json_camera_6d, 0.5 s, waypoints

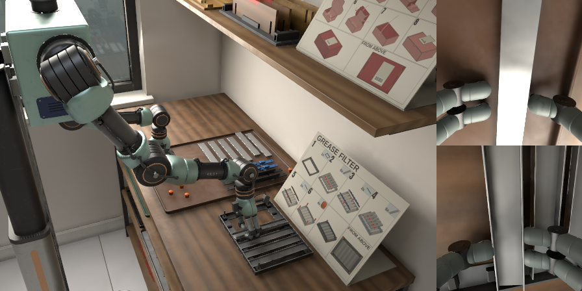R 97 294 1344, 8 92 37, 40 31 -86, 23, tips 0 -21 129, 12 19 130, -12 19 130. L -243 88 1659, -9 85 52, -91 14 -39, 33, tips 0 26 130, 12 -24 131, -12 -24 131. Base. Camera 974, 2 -85 -53
{"right": {"position": [0.097, 0.294, 1.344], "rotation": [0.911, -0.219, 0.349, 0.404, 0.312, -0.860], "gripper": 0.023, "thumb": [0.000, -0.021, 0.129], "index": [0.012, 0.019, 0.130], "middle": [-0.012, 0.019, 0.130]}, "left": {"position": [-0.243, 0.088, 1.659], "rotation": [0.405, 0.504, -0.763, -0.910, 0.144, -0.388], "gripper": 0.033, "thumb": [0.000, 0.026, 0.130], "index": [0.012, -0.024, 0.131], "middle": [-0.012, -0.024, 0.131]}, "base": [0.000, 0.000, 0.000]}

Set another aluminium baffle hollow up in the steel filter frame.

{"right": {"position": [0.097, 0.296, 1.345], "rotation": [0.911, -0.240, 0.335, 0.400, 0.317, -0.860], "gripper": 0.008, "thumb": [0.000, -0.014, 0.126], "index": [0.012, 0.012, 0.128], "middle": [-0.012, 0.013, 0.128]}, "left": {"position": [-0.239, 0.092, 1.663], "rotation": [0.397, 0.503, -0.768, -0.917, 0.193, -0.349], "gripper": 0.033, "thumb": [0.000, 0.027, 0.130], "index": [0.012, -0.024, 0.131], "middle": [-0.012, -0.024, 0.130]}, "base": [0.000, 0.000, 0.000]}
